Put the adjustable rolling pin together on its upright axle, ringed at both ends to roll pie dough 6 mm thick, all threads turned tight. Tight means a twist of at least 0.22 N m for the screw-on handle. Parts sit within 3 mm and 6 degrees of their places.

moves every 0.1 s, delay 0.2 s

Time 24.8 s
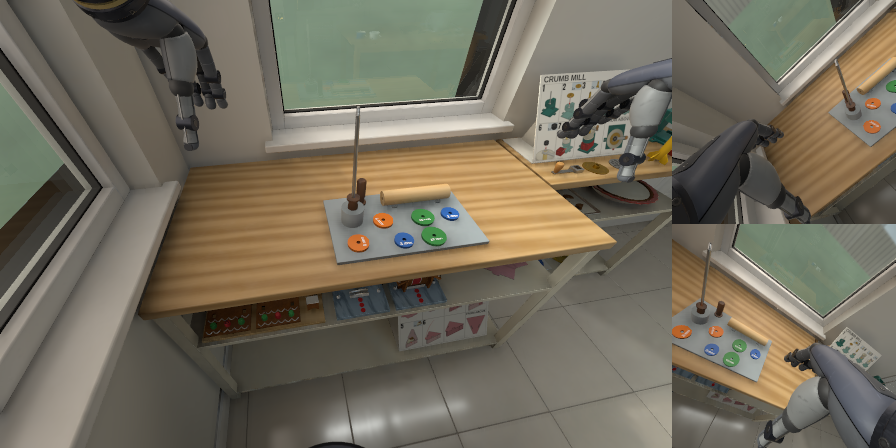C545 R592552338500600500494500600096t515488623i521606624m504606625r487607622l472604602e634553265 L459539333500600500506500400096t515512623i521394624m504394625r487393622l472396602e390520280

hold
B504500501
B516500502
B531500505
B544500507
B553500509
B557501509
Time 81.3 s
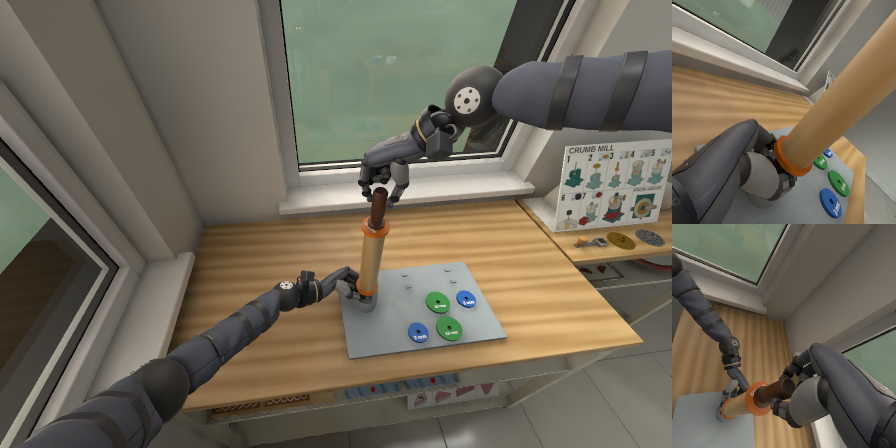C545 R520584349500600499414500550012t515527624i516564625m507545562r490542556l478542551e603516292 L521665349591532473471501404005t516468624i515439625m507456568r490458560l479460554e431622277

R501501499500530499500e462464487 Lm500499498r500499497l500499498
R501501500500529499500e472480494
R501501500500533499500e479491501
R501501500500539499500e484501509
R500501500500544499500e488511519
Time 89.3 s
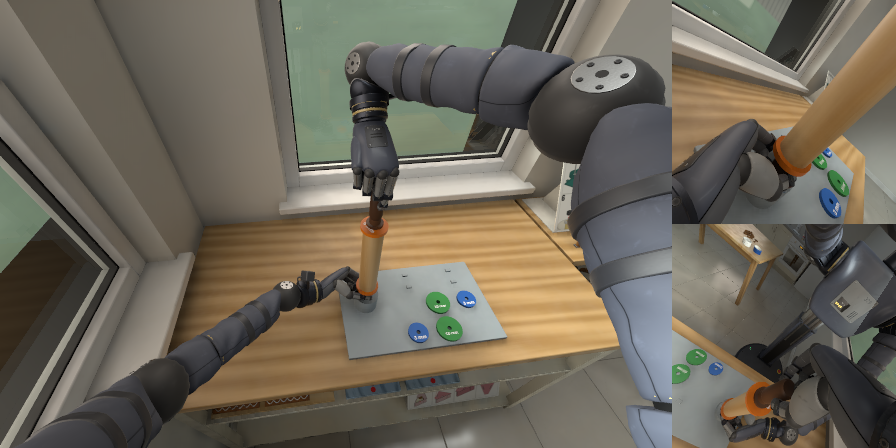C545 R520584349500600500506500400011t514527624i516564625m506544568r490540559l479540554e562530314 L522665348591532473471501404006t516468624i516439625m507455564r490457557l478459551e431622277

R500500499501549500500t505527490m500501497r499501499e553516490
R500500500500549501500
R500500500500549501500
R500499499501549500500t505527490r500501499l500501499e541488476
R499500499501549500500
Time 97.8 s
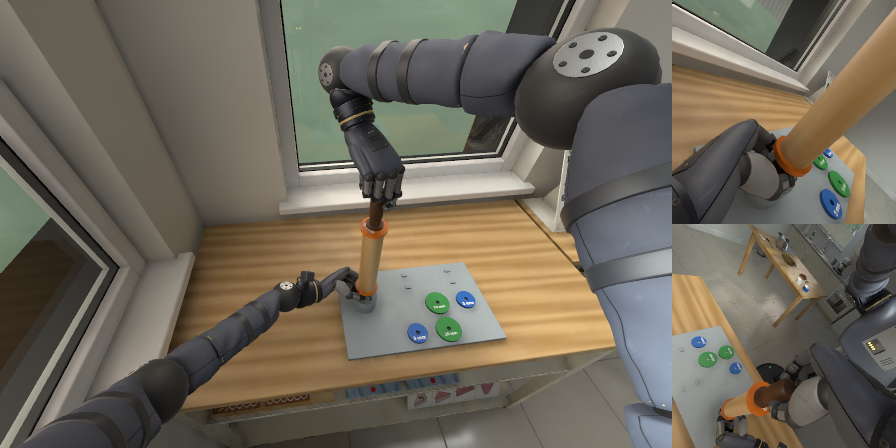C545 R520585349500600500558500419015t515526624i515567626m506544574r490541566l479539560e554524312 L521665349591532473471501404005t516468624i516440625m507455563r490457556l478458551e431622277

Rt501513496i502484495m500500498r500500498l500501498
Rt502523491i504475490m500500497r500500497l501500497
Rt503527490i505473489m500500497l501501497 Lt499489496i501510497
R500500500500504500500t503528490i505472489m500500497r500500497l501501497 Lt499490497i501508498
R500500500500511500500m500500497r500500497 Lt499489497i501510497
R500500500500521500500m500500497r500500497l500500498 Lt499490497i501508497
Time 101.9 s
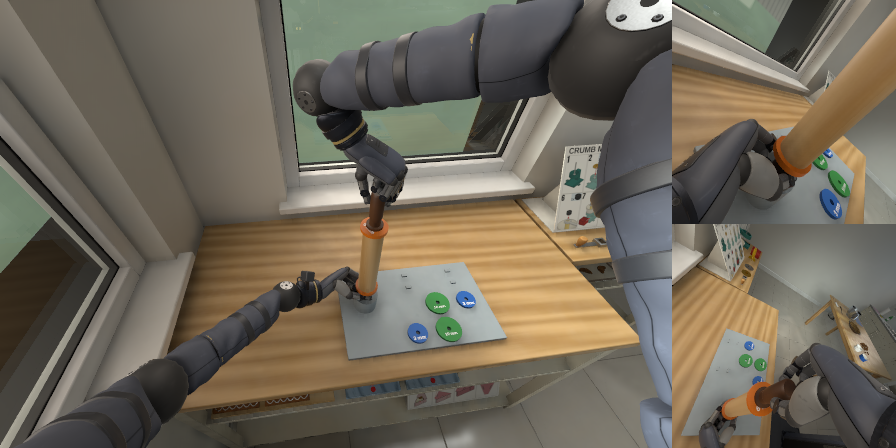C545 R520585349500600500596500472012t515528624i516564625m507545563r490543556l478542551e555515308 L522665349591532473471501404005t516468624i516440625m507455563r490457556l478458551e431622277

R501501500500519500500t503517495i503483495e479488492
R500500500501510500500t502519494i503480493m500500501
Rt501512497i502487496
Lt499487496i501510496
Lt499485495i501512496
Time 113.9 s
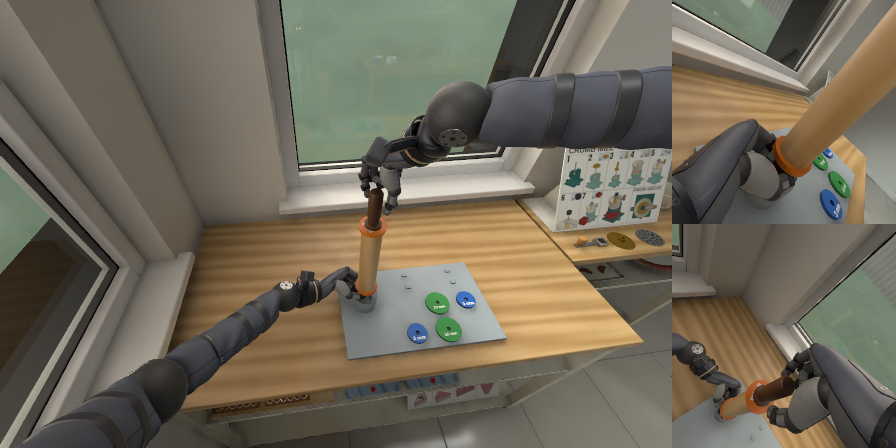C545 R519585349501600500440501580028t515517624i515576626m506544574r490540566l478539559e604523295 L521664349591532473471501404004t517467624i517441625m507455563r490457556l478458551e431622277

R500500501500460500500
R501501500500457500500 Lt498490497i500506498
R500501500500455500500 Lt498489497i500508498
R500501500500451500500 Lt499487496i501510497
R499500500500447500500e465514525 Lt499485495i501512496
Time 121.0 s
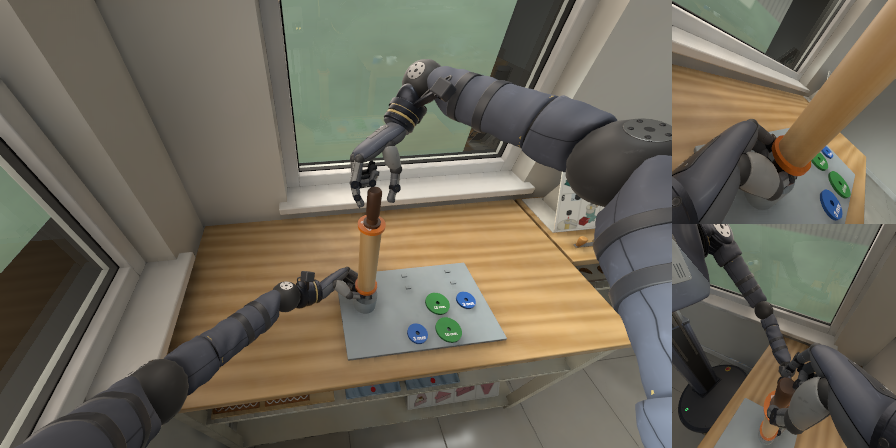C545 R518585350511587452403500478028t515517624i515577626m507543574r490541565l478540558e577544315 L522665349591532473471501404002t518466623i517442625m507455563r490456556l478458551e431622277

R501506499487500497500
R501503499492499498500m499501501
Rl501500500
hold
Rm500500501
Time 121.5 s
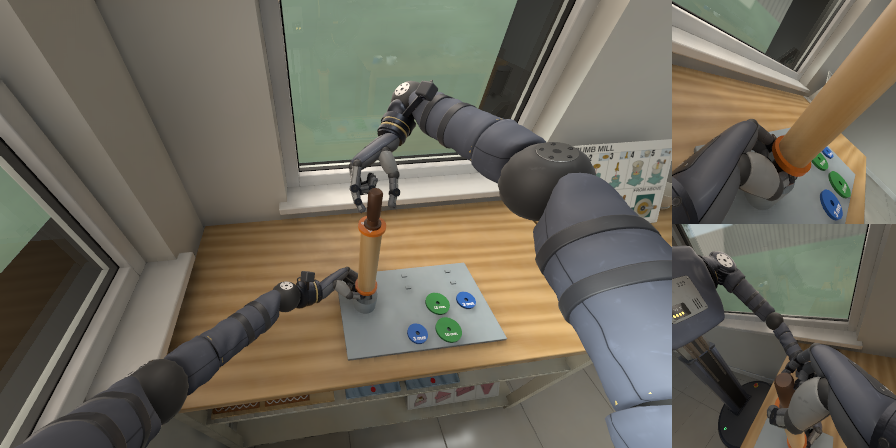C545 R519587349516571431403499477028t515517624i515577626m506543574r490540566l478539559e563552318 L522665348591533473471501404002t517466623i517442625m507455563r490456556l478458551e431622277

Rt500504501i500495500
R500500500501501499500
Rt500505500i500494500
Rt500505500i500494500e503505500
Rt500505500i500494500m500500499
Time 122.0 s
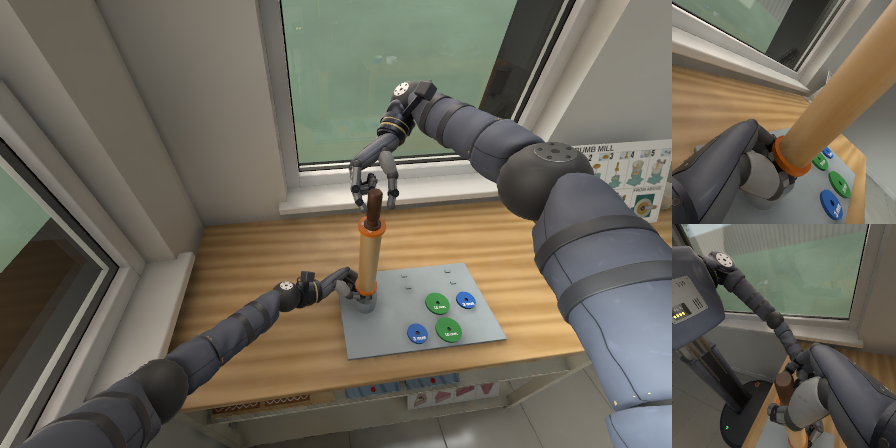C545 R519587349517571432403500477023t516520625i515573626m506544575r490540566l479539559e563552318 L522665349591533473471501404002t517466623i517442625m507455563r490456556l478458551e431622277

Ri500494500
R501500500500501500500t500505500i500494500
Rt499505500i500494500
R500500500500500500500t499505500i499499500m500500501
Rt500505500
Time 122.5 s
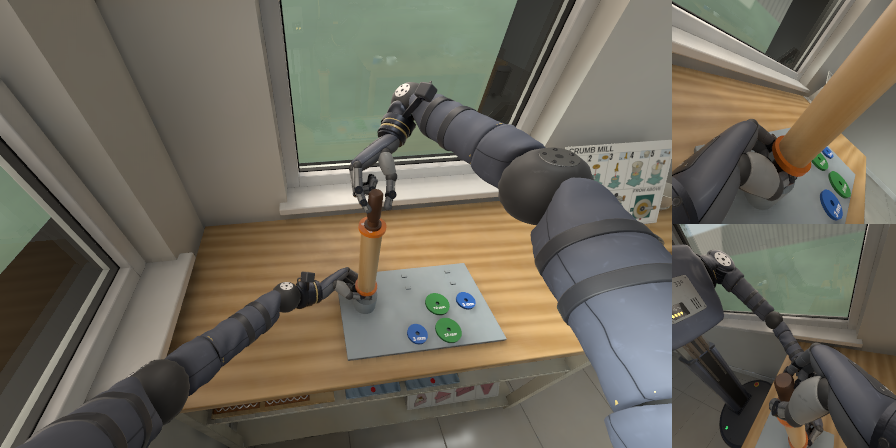C545 R519588349516571431402500478012t516527625i516565626m506544574r490540566l479539559e565554318 L522665349591533473471501404002t517466623i517442625m507455563r490456556l478458551e431622277

Rt500507498i501489497
Rt502523491i505472489m500500498r500501498l500500498
Rt504536482i508460479m500500497r500500497
R501500500500501500500t504537481i508461478m500500497r500500497l501500497
R501500500500508500500t503530487i506470485m500500497r500500497l501501497
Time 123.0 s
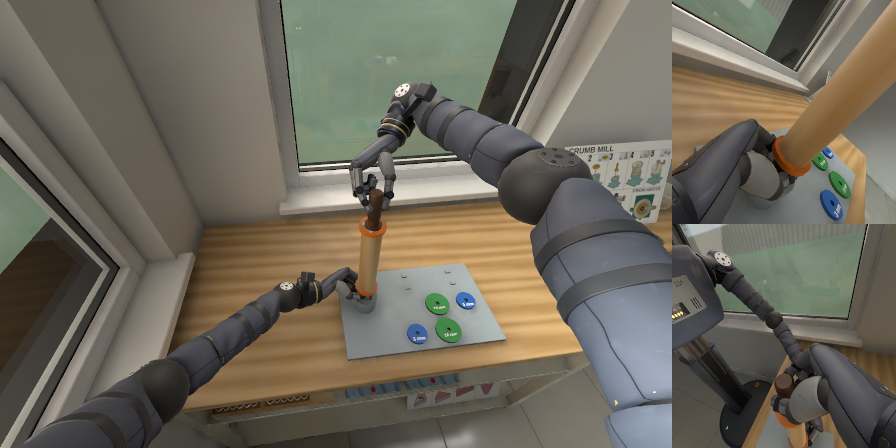C545 R519588349516571431403501478006t516531624i515561625m506544572r490540565l479539558e564554318 L522665349591533473471501404002t517466623i517442625m507455563r490456556l478458551e431622277

R502499499501515500500t502528488i505473487m500500497r500500497
R503500498501518500500t502532485i506470484m500500497r500500497l500500498
R503500498501519501500t503536482i507466481m500500497r500500497l500500498
R503500498501519501500t503539479i508464477m500500497l500501498e541507488
R502500498500519500500m500500497r500501497l500501498
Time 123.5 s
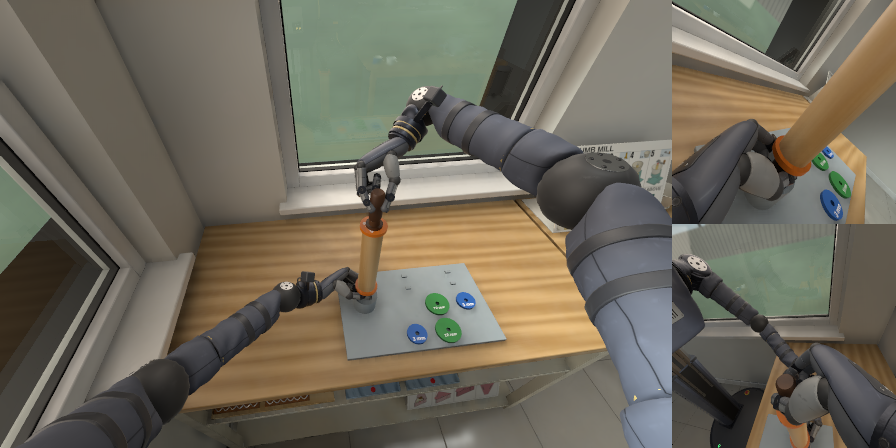C545 R519588348502571429400501499003t517533623i516557625m506545567r490540560l479540554e576554316 L521665349591533473471501404002t517466623i517442625m507455563r490456556l478458551e431622277

R502500498500519500500i507466478l500501498e534510485
R502499499501519500500i506468480m501499499
R502499498502519500500
R502499498502519500500i506469481r500501499l500501499
R502499499502519500500
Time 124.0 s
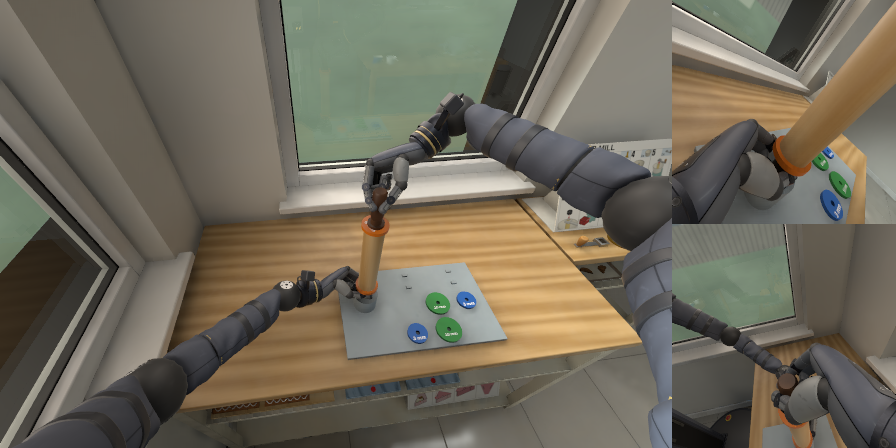C545 R519588347477570432406501533000t518536622i518553623m506547562r490541557l478541551e596558309 L522664348590533473471501404003t517466623i517442625m507455563r490456556l478458551e430622277

R502499499502519500500
R502499499501519500500m500498500r499502499
R502499500501519500500
R502500500502519499500
R501500499502519499500e518488482
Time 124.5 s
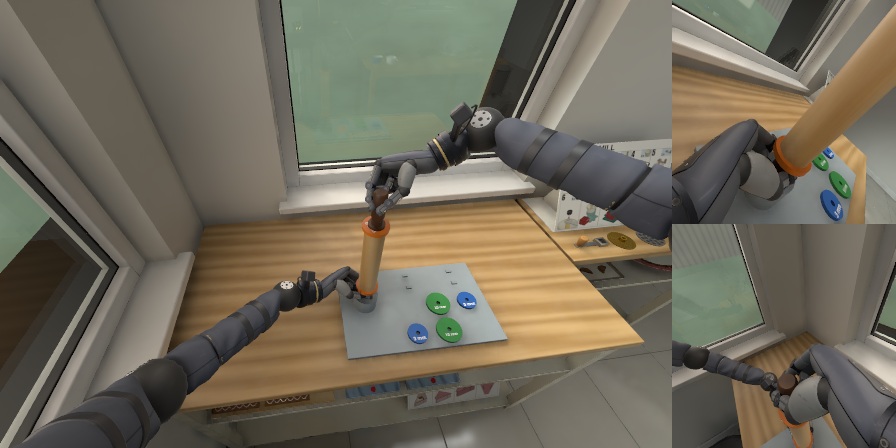C545 R519588347455570444422501563000t518536622i517553623m506547562r490543556l478542551e609558300 L522664348590533473471501404003t517466624i517442625m507455563r490456556l478458551e431622277

R501500499501520499500
R502500499501520499500
R502500499501519499500
R502500500501519499500
R502500500501519499500
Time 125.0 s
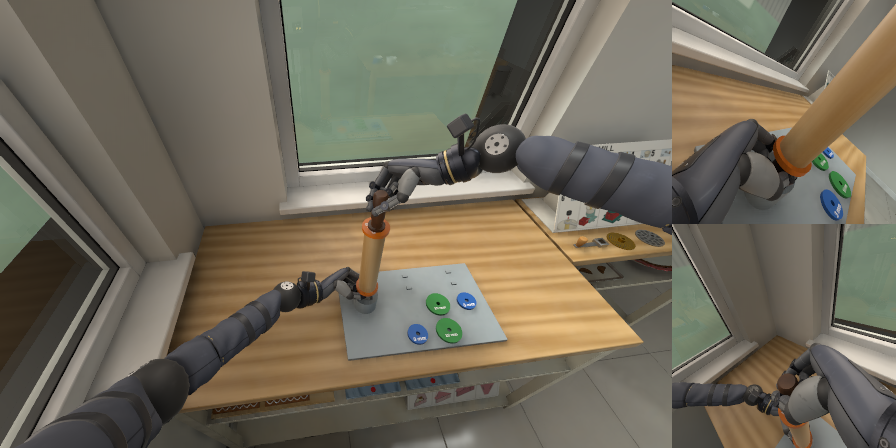C545 R518588347439570463449501586000t518536622i518553623m506547562r489543555l478542550e618553291 L522665348590533473471501404003t517467624i517442625m507455563r490456556l478458551e431622277

R502500500501519499500t501535481i506470481
R501500499501520499500
R501500499501520499500e500479495
R502500499501519498500
R502500500501519498500
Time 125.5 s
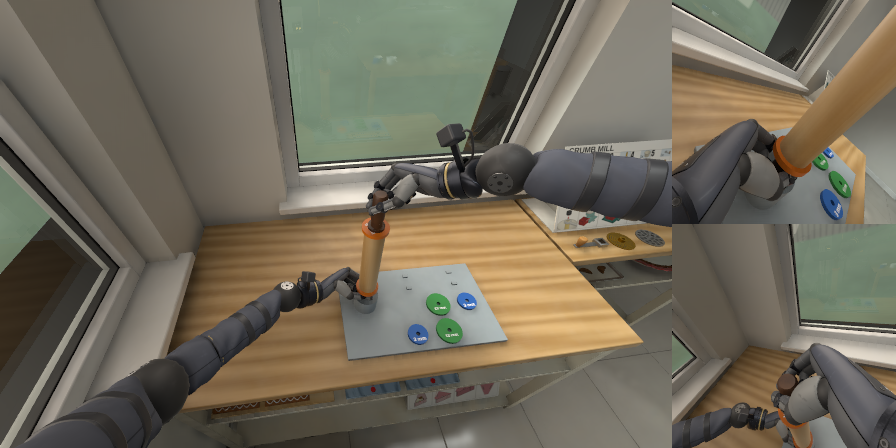C545 R517588348430570486481501598000t518535622i518553623m506547562r489543555l478542550e622545286 L522665348590533472470501404003t517467624i517442625m507455562r490456556l478458551e431622277

R502500501501520499500
R502500501500520499500
R501500500500520499500
R501500500501520498500i505472482e491501512
R501500500501520498500
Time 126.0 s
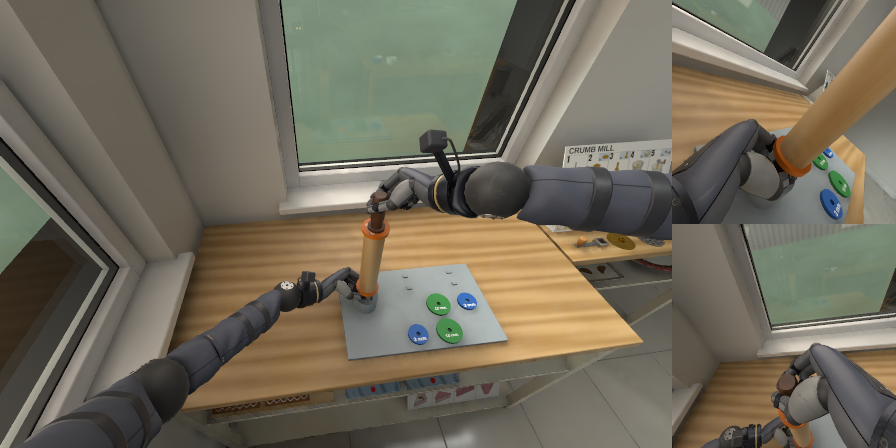C545 R517588349429570509515502599000t517535623i518552623m506547562r489543555l478542550e621545287 L522665348590533472470501405003t517466623i517442625m507455562r490456556l478458551e431622277

R501500500501521498500
R501500500500521498500e480495520
R500499500500520498500t502537480i504474483
R500499500501520498500
R501499499501521498500
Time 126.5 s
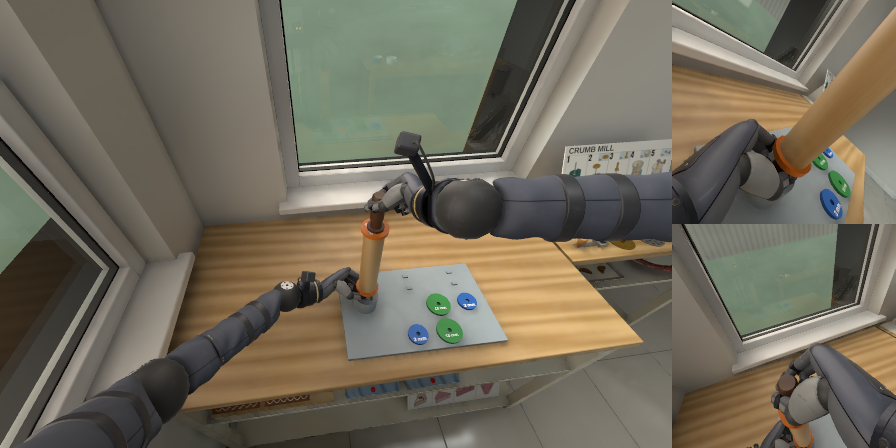C545 R517588350437570533548502588000t517534623i518550622m506548563r489543555l478542550e614545294 L522665348590533472470501405003t517467624i517443625m507455562r490456556l478458551e431622277

R501499500500521498500e470494522
R500499500500520498500t503538480i504476485
R500499500500520498500
R500499499500519498500 Lt502459477
R501499499500513498500
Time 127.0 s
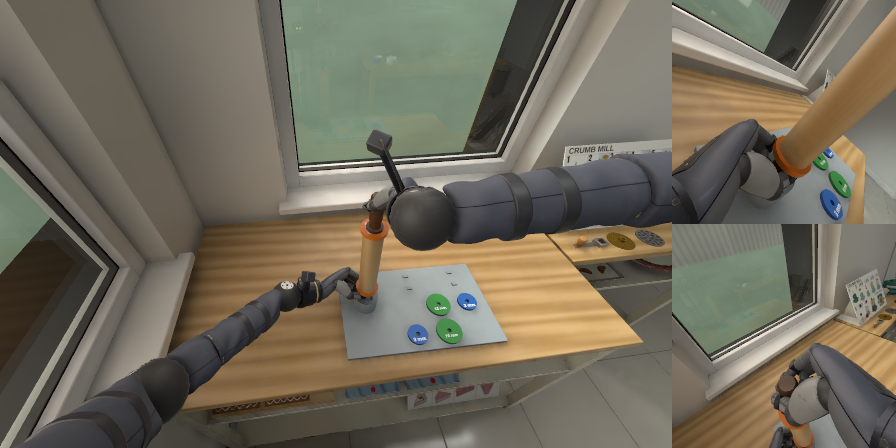C545 R518588351452570552575502566000t517533623i518549622m506548563r489543555l478542550e602544304 L522665348590533472470501405002t518466623i518443625m507455562r490456556l478458551e431622277

hold
hold
hold
Rt502530487i503482490 Lt501468485i504528485
Rt501511497i501494497m500499500 Lt500489496i501510496r500501500
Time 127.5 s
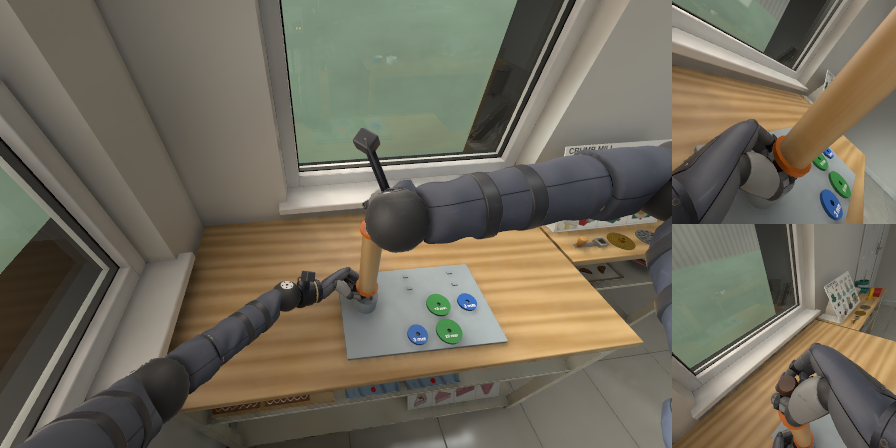C545 R518588351459570559583501556000t517533623i518549622m506548563r489543555l478542550e594544309 L522665348590533472470501405002t518466623i518443625m507455562r490456556l478458551e431622277

Rt500499500i500501500m500500501 Lt500501500i500499500r500500501
Rt500498500i500502500 L498501501499498500500t500502500i500498500
Rt500498500i500502500 Lt500502500i500498500
R500498499t500497500i500503500 L498500500t500503500i500497500
R503492494t498488500i498517501m500497505r500498504l501498503e503491497 L491496503t498511500i499487499m500501505r500500502l500502504
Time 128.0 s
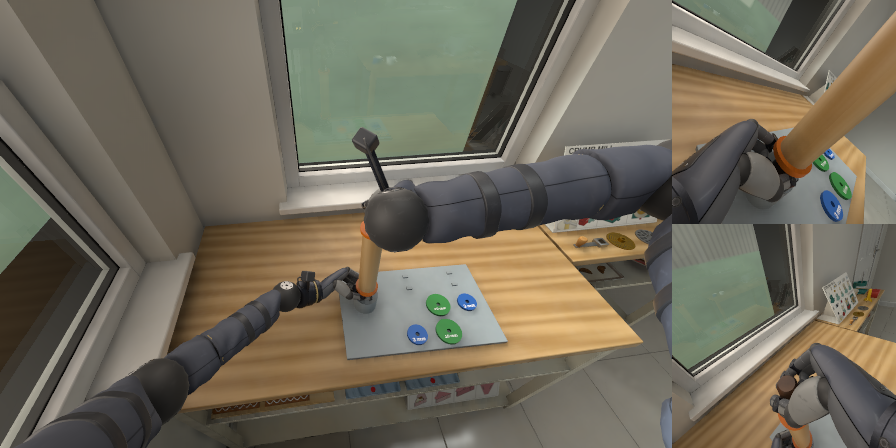C545 R518588351460570559584501555005t517530623i518552623m506548563r489543555l478542550e594544309 L521665349591533473471500404007t518470624i518440626m507455562r490456557l478458551e431622277

R507485487t498477500i497532501m500498506l500499503 L482492505t497521500i498477499m500502507r500503504l500501503
R512477479t498482501i497529502m501497506r500498507l500499504 L474486508t497523499i497478498m500501509r500502504l501502505
R515471475t499491501i498515501m500499505r500500504l500499502 L468482509t498510500i498490500r500503504l501501503
R516470475i500503500m500499504r500500502l501498504 L465478511t499500500i499499500m499499504r500502503l500500502
R515473477i500499500m500500503r500500502e515484486 L464477512i500503501r500502503l500500502e473486504
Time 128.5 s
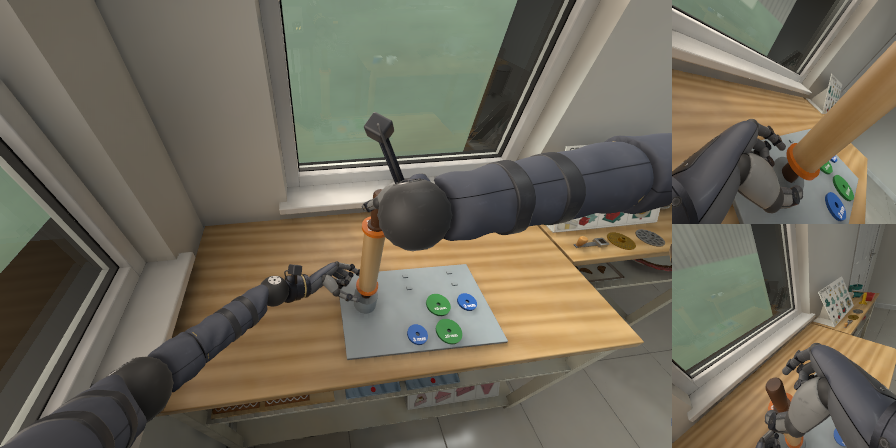C545 R523580344461571559584501555040t515509624i515584625m506544570r490541561l478541554e597540306 L513661351591533473472500404040t515492624i515416624m507457571r490458561l478460555e425620277

R511480482l501499503e511486488 L466478511r500500502e476485504
R507487489m500500501r500500502 L470481509m500500501r500500502l500500502e480488502
R503493495r500500502l500500502 L478486506e486492501
L486491505r500500501l501500502e492495501
R500500500r500499501 Le498498501
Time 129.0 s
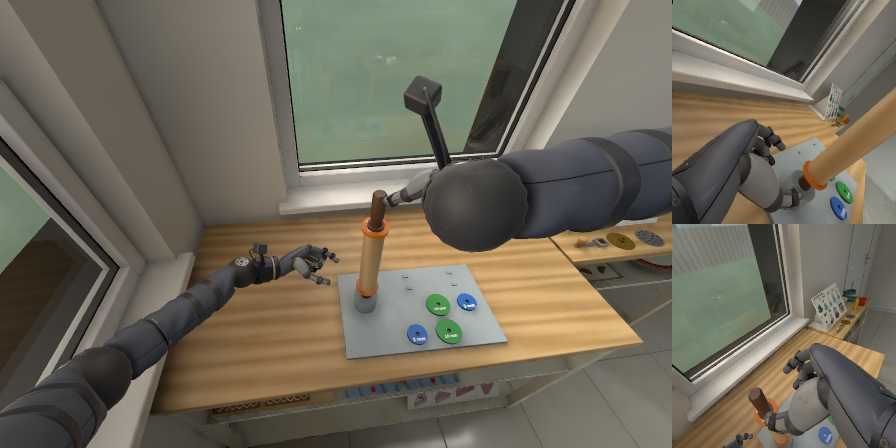C545 R529569335461571559584500555040t515509625i515584625m506544574r490541564l479539558e604533300 L495650357591533473472500404037t515489624i515418625m506456574r490460565l478460558e412613278

L499499501
hold
hold
hold
hold
